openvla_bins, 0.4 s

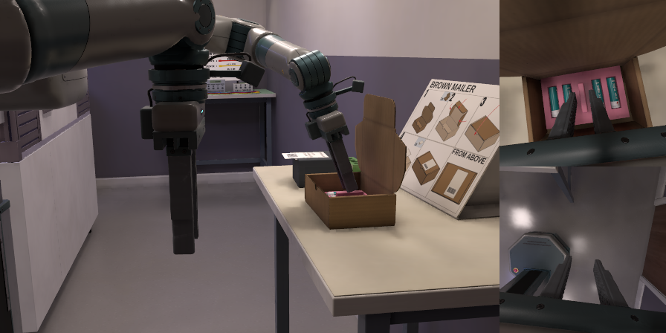R -78 85 677, 2 98 21, 1 21 -98, 43. L 214 37 1203, 35 91 23, 10 21 -97, 24. Base. Camera 350, -2 -98 -20

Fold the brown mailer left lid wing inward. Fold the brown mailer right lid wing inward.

172 105 171 128 170 135 47 123 92 133 137 171 148 48 128 128 128
